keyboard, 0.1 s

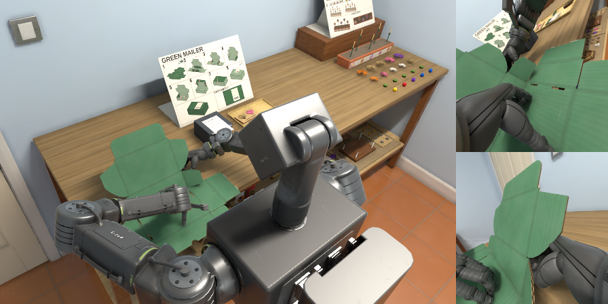R -114 924 888, -35 58 -74, -92 -5 40, 3, tips 5 32 103, 18 48 106, 3 48 105, -10 48 102, -23 50 92. L -98 956 754, -1 100 2, 10 3 -100, 81, tips 13 11 103, 18 -89 104, 3 -89 105, -11 -90 102, -24 -88 86. Base. Camera 1770, 4 67 74, 100 -5 0

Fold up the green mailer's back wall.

R> d3 r2 s5 i2 q3 z3 thumb 2 0 0 L> middle 1 1 1
